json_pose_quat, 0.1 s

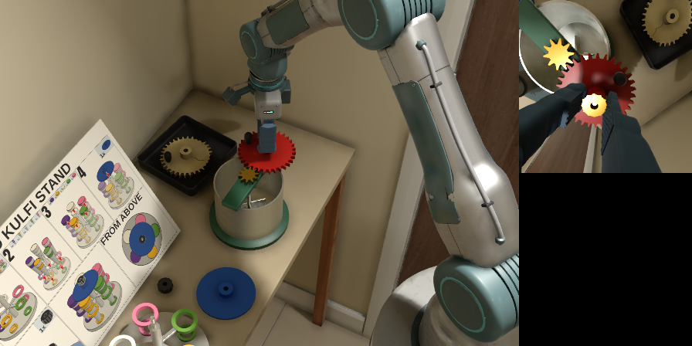R 579 -153 172, 0 0 -100, 71 -71 0, 26. Camera -70 607 1234, 43 -49 -76, -75 -66 0
{"arm": {"position": [0.579, -0.153, 0.172], "rotation": [0.001, 0.924, 0.382, 0.002], "gripper": 0.026}}

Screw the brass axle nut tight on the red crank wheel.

{"arm": {"position": [0.574, -0.156, 0.173], "rotation": [0.001, 0.977, 0.215, 0.001], "gripper": 0.000}}
